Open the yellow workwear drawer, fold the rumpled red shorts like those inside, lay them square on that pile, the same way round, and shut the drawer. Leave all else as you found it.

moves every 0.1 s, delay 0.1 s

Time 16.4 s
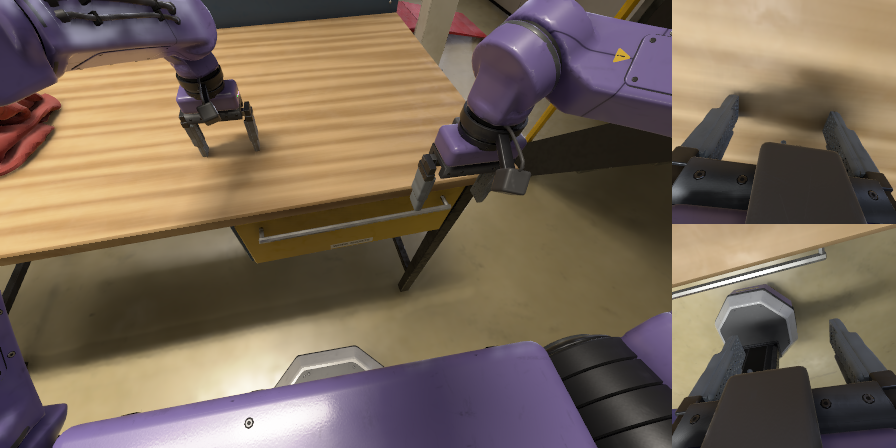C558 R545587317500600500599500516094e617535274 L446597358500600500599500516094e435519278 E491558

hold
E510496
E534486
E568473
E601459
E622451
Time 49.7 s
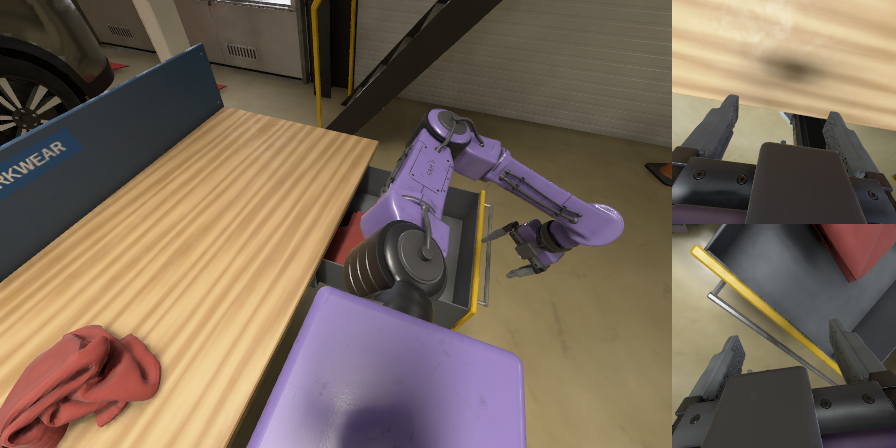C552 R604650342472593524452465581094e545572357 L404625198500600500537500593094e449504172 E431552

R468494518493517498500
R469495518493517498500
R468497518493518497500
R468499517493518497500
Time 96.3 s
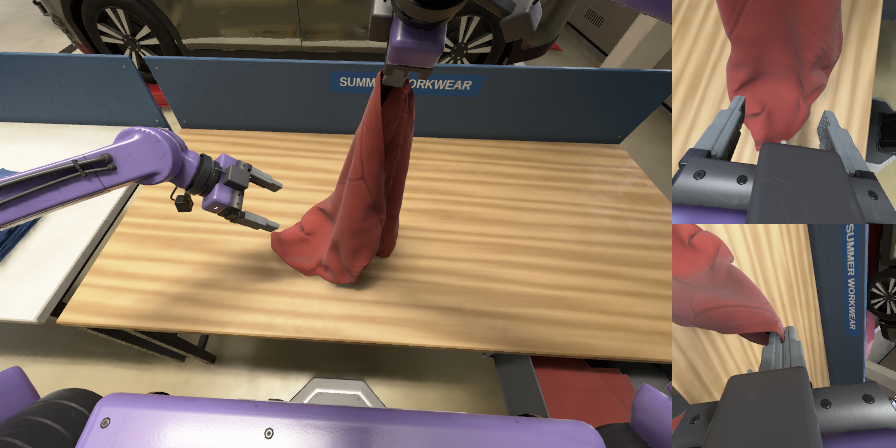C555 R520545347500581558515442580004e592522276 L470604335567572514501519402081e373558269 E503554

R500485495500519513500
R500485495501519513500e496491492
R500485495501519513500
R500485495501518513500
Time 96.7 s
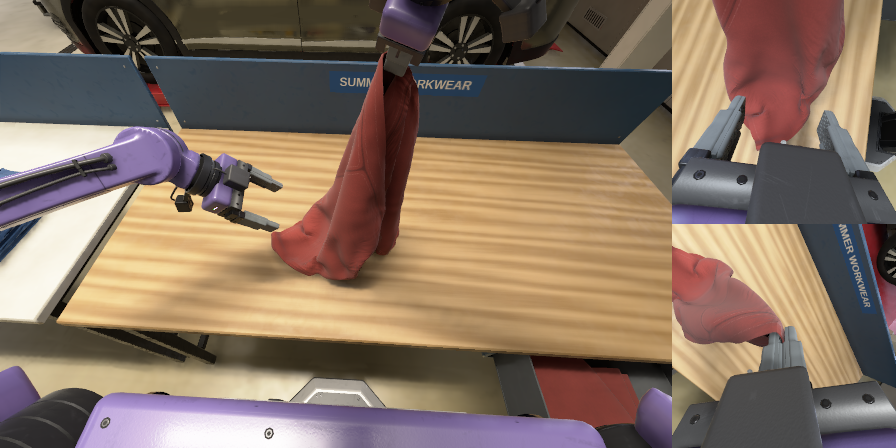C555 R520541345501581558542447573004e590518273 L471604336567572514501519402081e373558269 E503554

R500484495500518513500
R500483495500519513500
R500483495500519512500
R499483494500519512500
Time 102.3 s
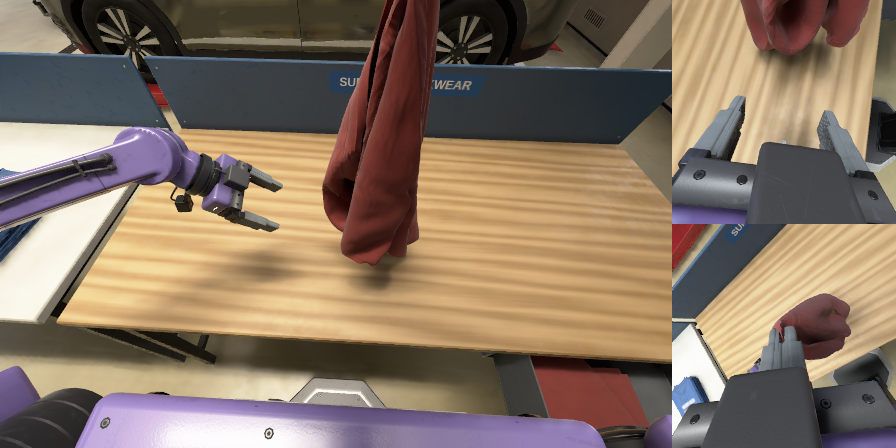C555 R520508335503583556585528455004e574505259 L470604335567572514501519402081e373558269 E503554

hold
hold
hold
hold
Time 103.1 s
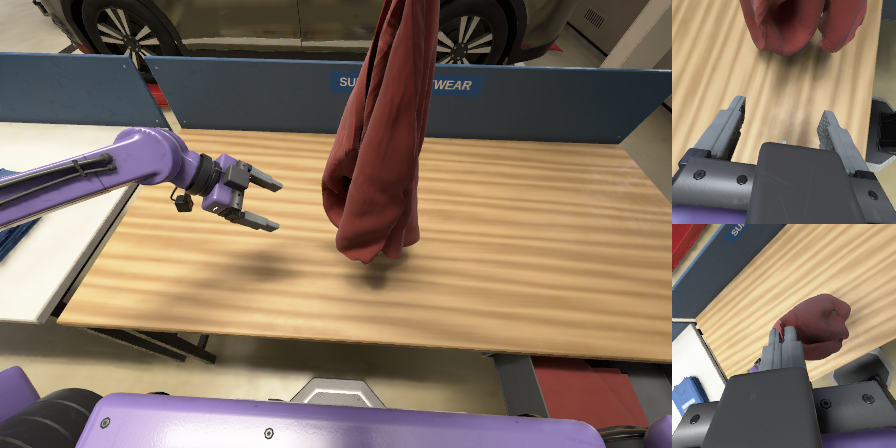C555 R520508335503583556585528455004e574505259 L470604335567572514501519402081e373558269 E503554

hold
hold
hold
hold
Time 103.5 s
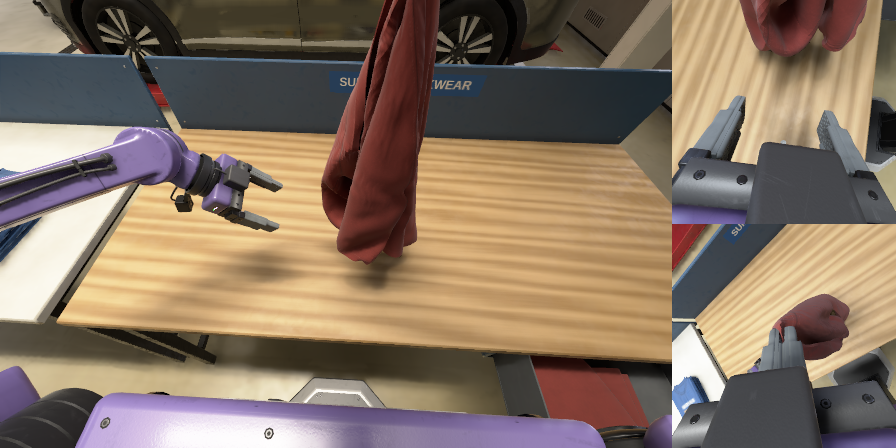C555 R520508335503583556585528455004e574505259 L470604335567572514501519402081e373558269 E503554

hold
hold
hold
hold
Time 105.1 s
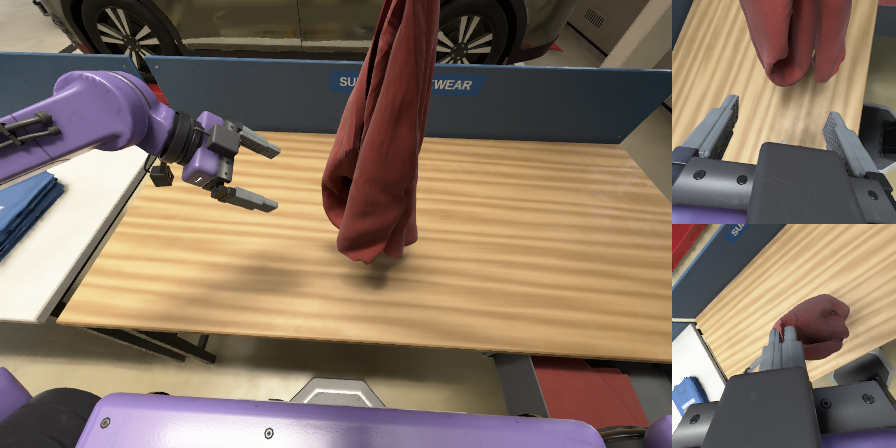C555 R520508335503583556585528455004e574505259 L474579332567571521504526403094e373553266 E503554

L503486497
hold
hold
hold
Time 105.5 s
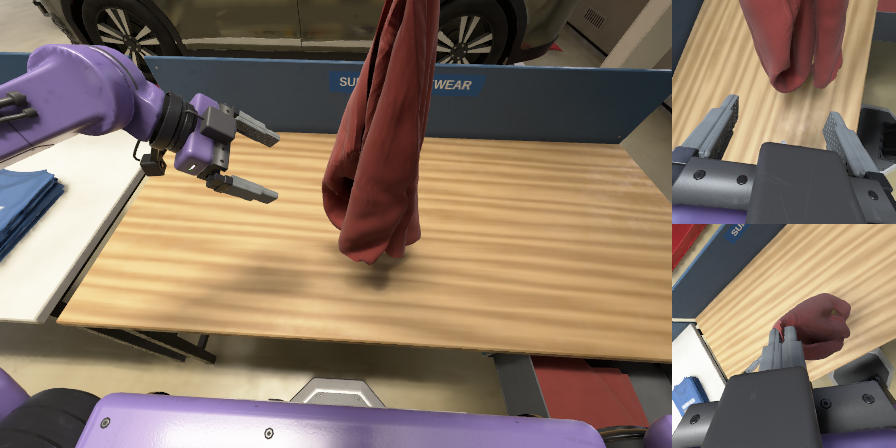C555 R520508335503583556585528455004e574505259 L475574331567570523504527404094e374550266 E503554

hold
hold
hold
hold
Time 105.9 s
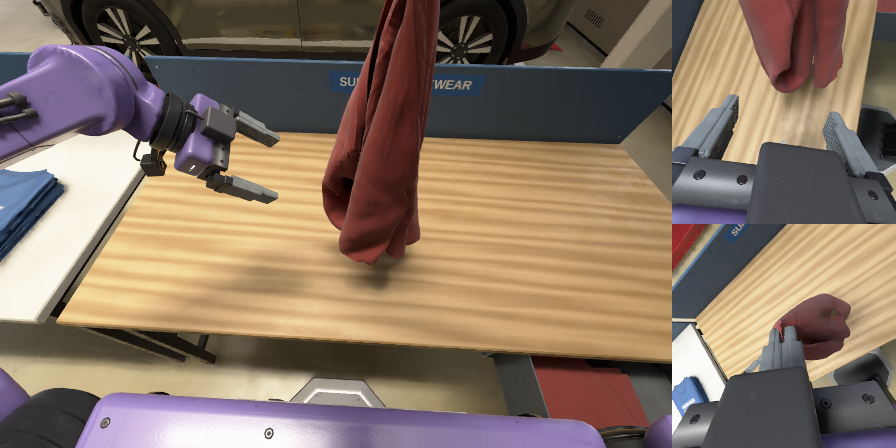C555 R520508335503583556585528455004e574505259 L475574331567570523504527404094e374550266 E503554

hold
hold
hold
hold
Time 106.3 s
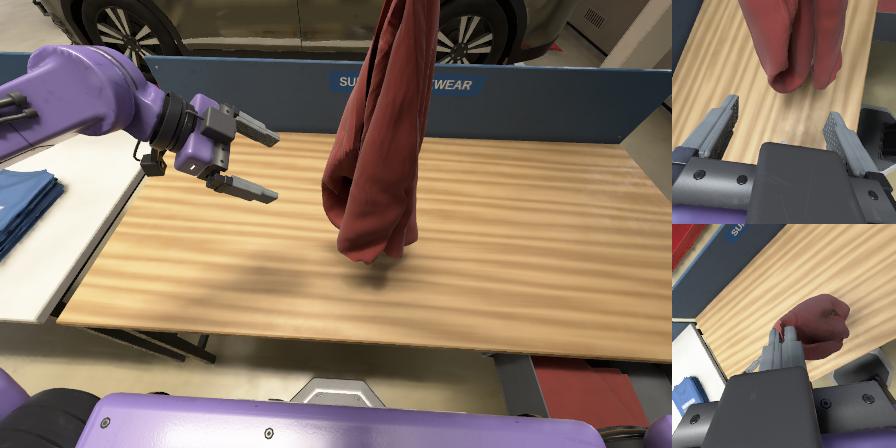C555 R520508335503583556585528455004e574505259 L475574331567570523504527404094e374550266 E503554

hold
hold
hold
hold
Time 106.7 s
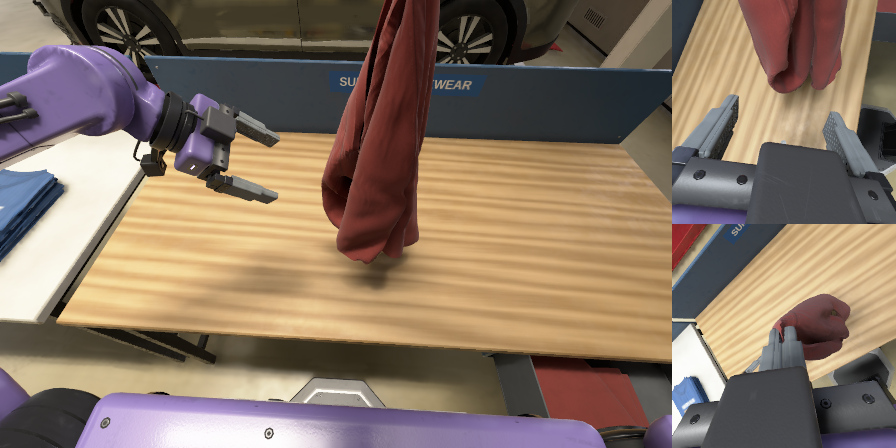C555 R520508335503583556585528455004e574505259 L475574331567570523504527404094e374550266 E503554

hold
hold
hold
hold
hold
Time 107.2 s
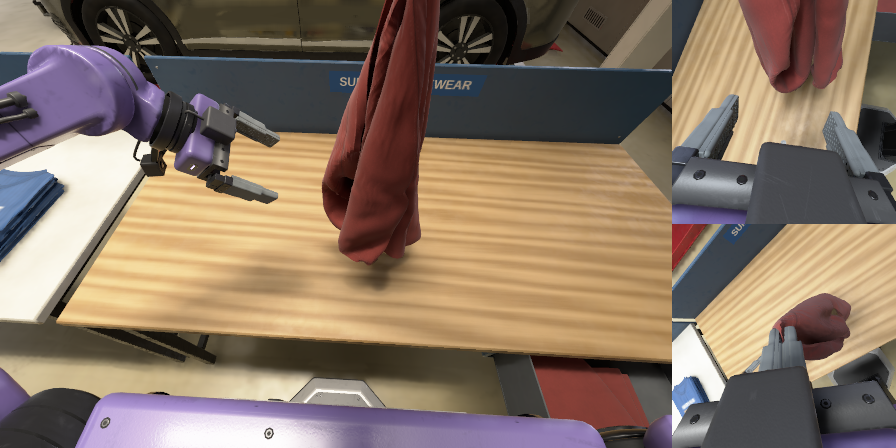C555 R520508335503583556585528455004e574505259 L475574331567570523504527404094e374550266 E503554

hold
hold
hold
hold
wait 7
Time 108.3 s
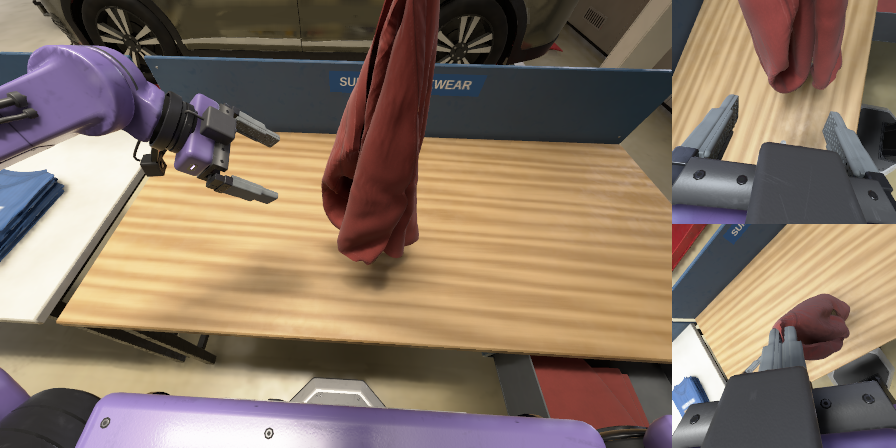C555 R520508335503583556585528455004e574505259 L475574331567570523504527404094e374550266 E503554

hold
L501500501500500499466
L505505504498498495500
L509510508496496491500
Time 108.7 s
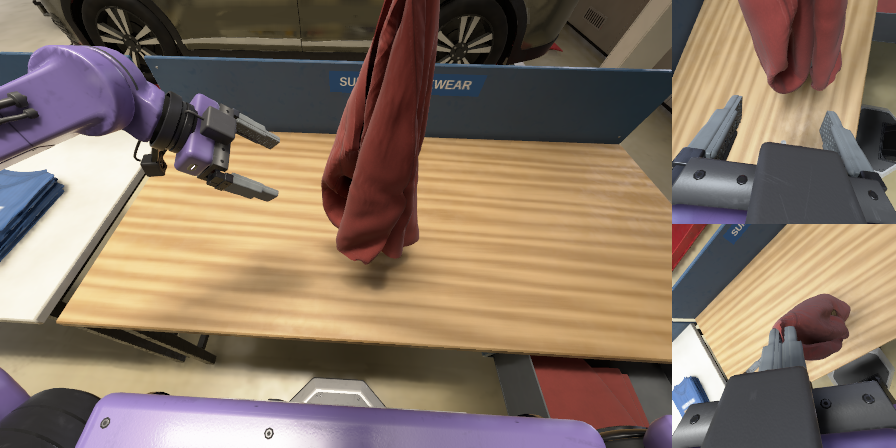C555 R520508335503583556585528455004e574505259 L475574331568570523504527404087e374550266 E503554

L514515512494494488500
L516517514494494488500
L518519515493494487500
L519519515494494487500
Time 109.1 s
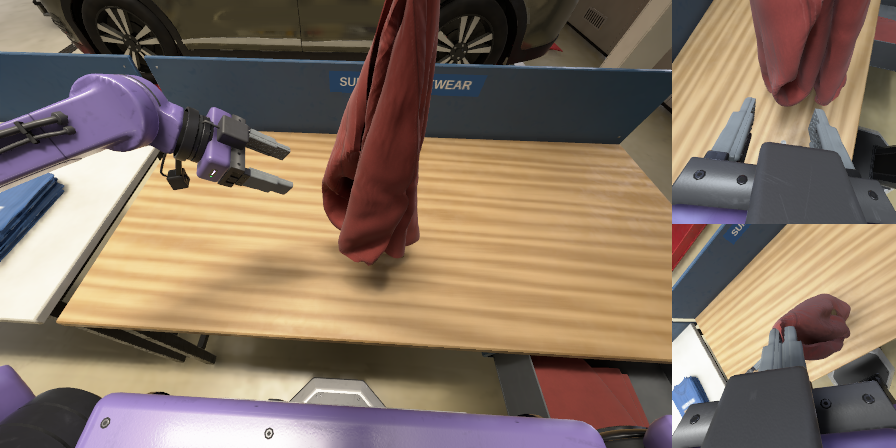C555 R520508335503583556585528455004e574505259 L480578334574563522513520403060e375552268 E503554

L520518514494494487500
L521516513494494487500
L521513511493494487500
L520511509494495488500
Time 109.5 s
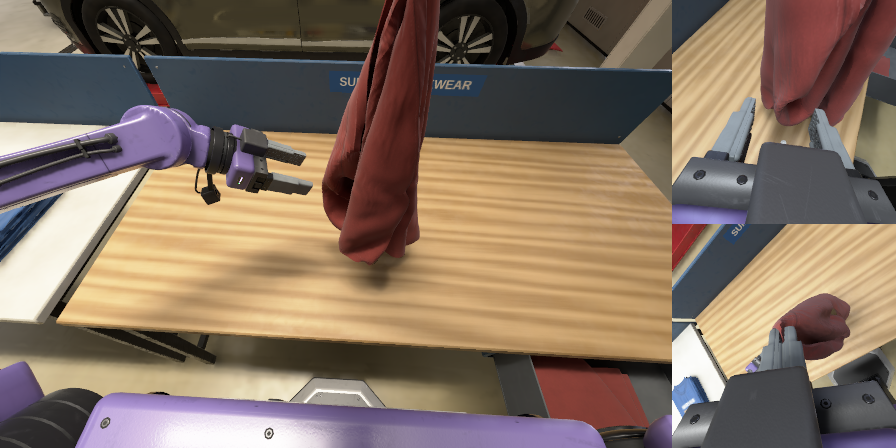C555 R520508335503583556585528455004e574505259 L488586340583551523523508403060e377554274 E503554

L513506506496496491500
L506503502
L501500500
hold
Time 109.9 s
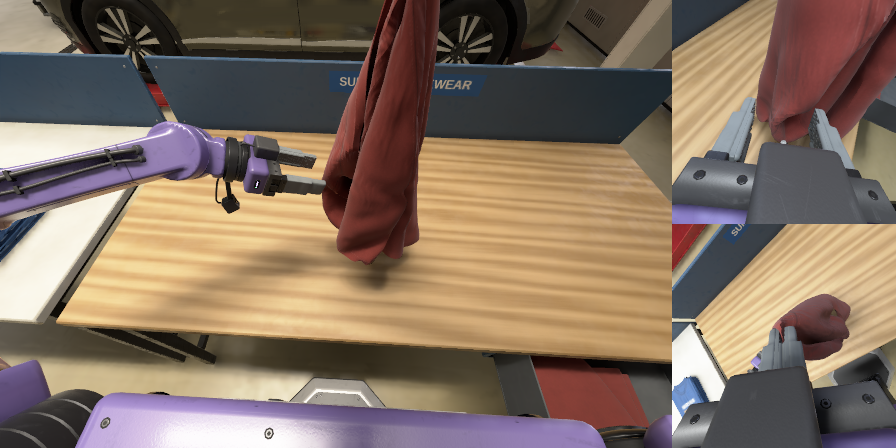C555 R520508335503583556585528455004e574505258 L492588342586544525527501404060e378555277 E503554

hold
hold
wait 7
L506503501
L513506501
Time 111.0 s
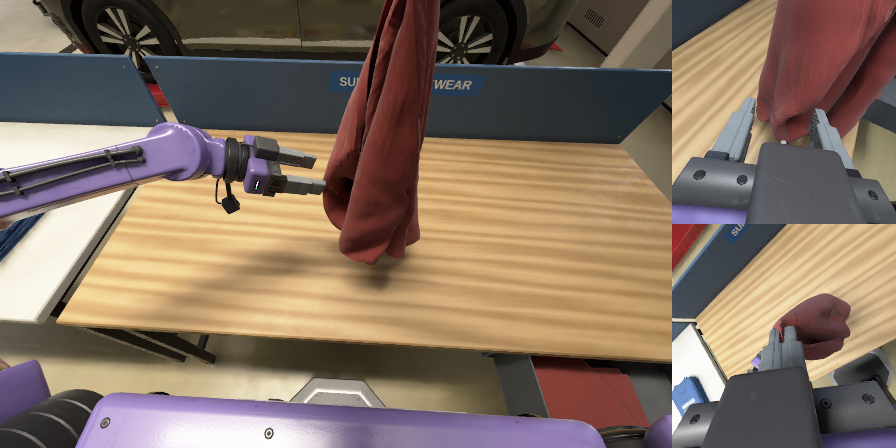C555 R520508335503583556585528455004e574505259 L492588342586544525527501404060e378556277 E503554

L518510502
L519510502
L519510502
L517509502500500500470
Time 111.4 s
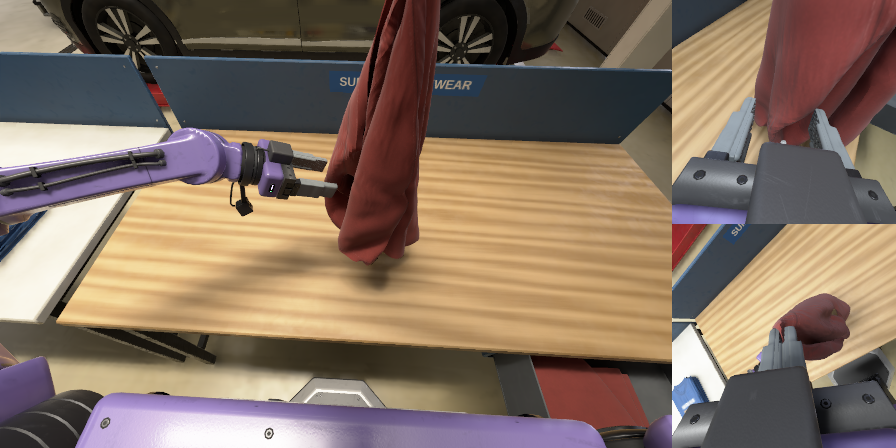C555 R520508335503583556585528455004e574505259 L498591343586544525527501404060e381554281 E503554

L512507502
L507504501500500500460
L503502501500500500490
L502501500500500500491
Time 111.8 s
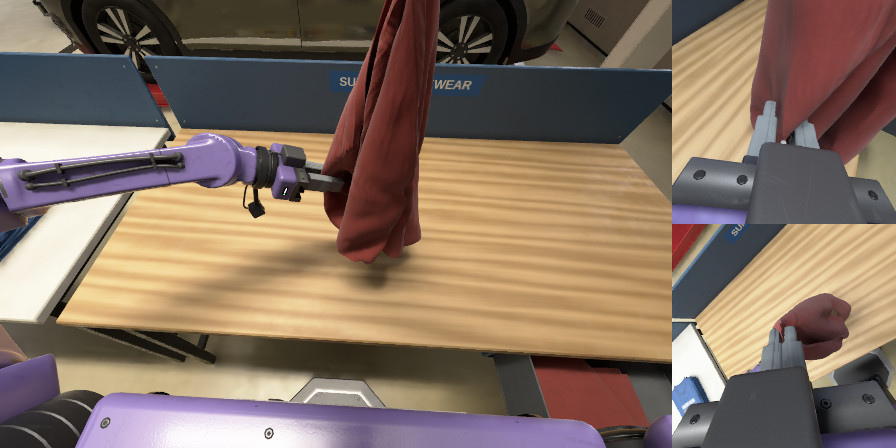C555 R520508335503583556585528455004e574505259 L502593343586544525527501404020e385553285 E503554

L501500500500500500490
L501500499500500500494
L500500500500500500495
hold
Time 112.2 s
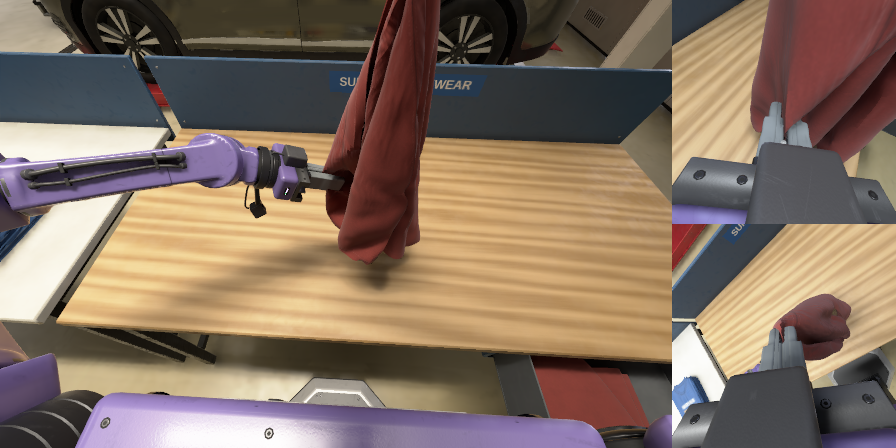C555 R520508335503583556585528455004e574505259 L502594344586544525527501404007e385553286 E503554

L500500500
hold
hold
hold
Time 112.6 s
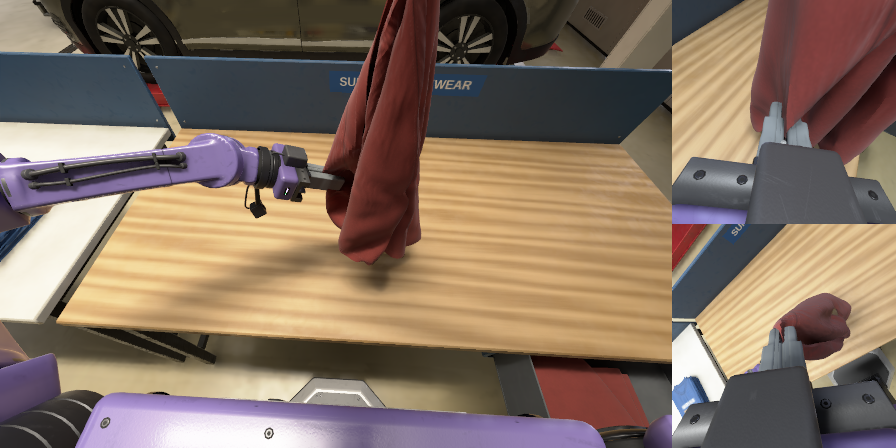C555 R520508335503583556585528455004e574505259 L502594344586544525527500404007e386553286 E503554

hold
hold
R500502500500494496500 L494500500501501501500
R501506501499488492500 L488501501501502502500
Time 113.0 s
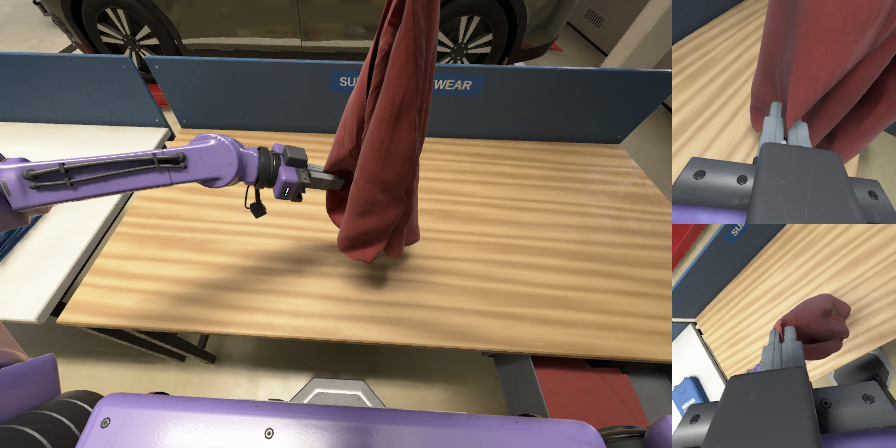C555 R520508335503583556585528455004e574505259 L502594344586544525527501404007e385553286 E503554

R502509502499483490500 L482502501501502503500
R502510502499482489500 L480502502501502503500
R502510502499482489500 L478501502501502503500e488512489
R502511501499483489500 L478500502502503503500e489511489
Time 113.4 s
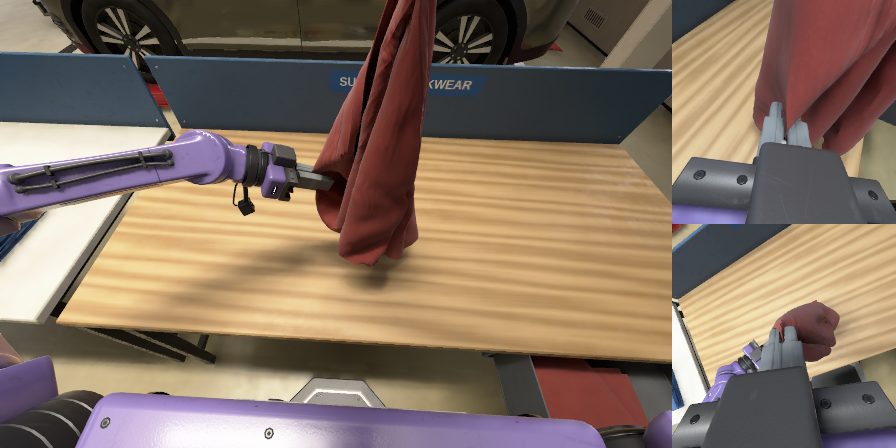C555 R520511336502583555595516472004e577506260 L496594344585547523525503403007e383555283 E503554

R502511501499482489500 L476500502501502503500e489510488
R501512502499482489500 L474499502502502503500e490507487
R502512503498482489500e509509513 L473498502501502503500
R502512503498482489500 L472497502502503503500
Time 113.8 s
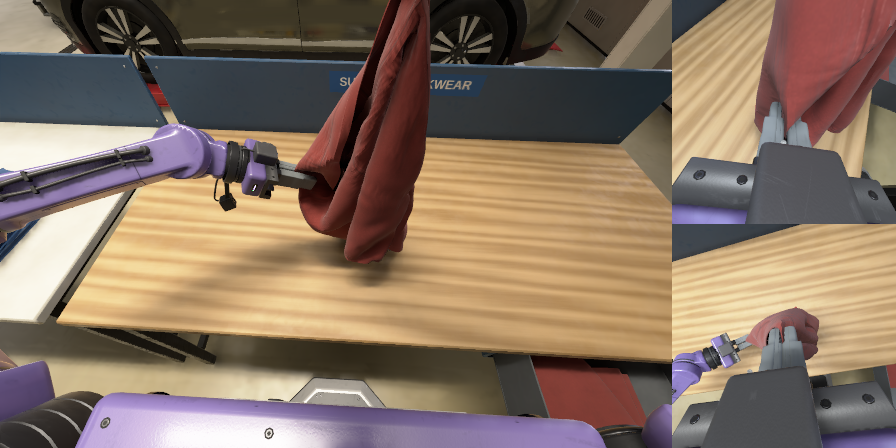C555 R521515337501584554600504491004e580508263 L489595345584549522522505403007e379559279 E503554

R502513502499482489500 L472496502501503503500
R502513502499482489500 L470495503501503503500
R503514502499483489500 L470493502501502503500
R502513502499482489500 L469492502501502503500
